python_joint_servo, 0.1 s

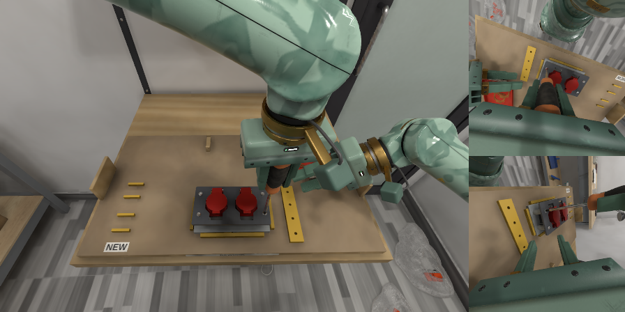R joints 34 55 -33 118 126 -78 59, 400 -145 119, -1 82 -57, -2 57 82, 42. L joints 134 -3 -111 103 144 -76 120, 348 -66 201, 2 0 -100, -12 99 0, 30. Torso joints 318. Base. Head 0 50. Camera 150 0 500, 64 0 -77, 0 -100 0
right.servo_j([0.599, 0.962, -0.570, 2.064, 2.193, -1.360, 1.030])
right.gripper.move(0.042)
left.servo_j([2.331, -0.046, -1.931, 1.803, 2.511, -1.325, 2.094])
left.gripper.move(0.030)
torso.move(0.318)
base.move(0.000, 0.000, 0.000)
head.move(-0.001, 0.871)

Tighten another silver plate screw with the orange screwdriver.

right.servo_j([0.598, 0.961, -0.571, 2.061, 2.193, -1.360, 1.028])
left.servo_j([2.199, -0.005, -1.832, 1.803, 2.429, -1.458, 1.678])
left.gripper.move(0.000)
torso.move(0.319)
